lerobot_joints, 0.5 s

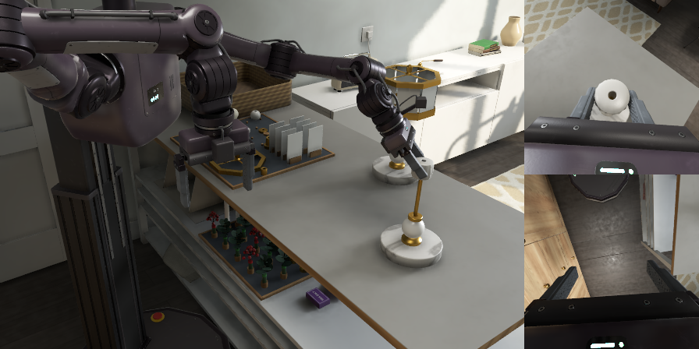R joints 159 55 -142 125 -79 33 -169, 383 -279 1120, 0 0 -100, 69 72 0, 110. L joints 66 32 -60 72 -55 -40 -80, 730 181 987, 64 -3 -77, -3 -100 0, 50. Torso joints 766. Base. Camera 710 -1023 1594, -27 83 -48, 95 31 -1
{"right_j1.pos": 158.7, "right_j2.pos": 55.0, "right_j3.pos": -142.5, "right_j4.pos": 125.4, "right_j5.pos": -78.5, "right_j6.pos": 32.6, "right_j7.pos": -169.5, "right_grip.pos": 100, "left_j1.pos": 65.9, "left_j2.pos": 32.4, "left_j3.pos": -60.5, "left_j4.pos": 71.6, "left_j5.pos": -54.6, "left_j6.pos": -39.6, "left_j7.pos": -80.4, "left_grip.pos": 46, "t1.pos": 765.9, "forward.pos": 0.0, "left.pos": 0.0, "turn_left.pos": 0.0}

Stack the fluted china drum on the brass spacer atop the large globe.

{"right_j1.pos": 158.7, "right_j2.pos": 55.0, "right_j3.pos": -142.5, "right_j4.pos": 125.4, "right_j5.pos": -78.5, "right_j6.pos": 32.6, "right_j7.pos": -169.5, "right_grip.pos": 100, "left_j1.pos": 61.2, "left_j2.pos": 31.5, "left_j3.pos": -65.9, "left_j4.pos": 67.7, "left_j5.pos": -42.3, "left_j6.pos": -37.1, "left_j7.pos": -86.1, "left_grip.pos": 37, "t1.pos": 766.0, "forward.pos": 0.0, "left.pos": 0.0, "turn_left.pos": 0.0}
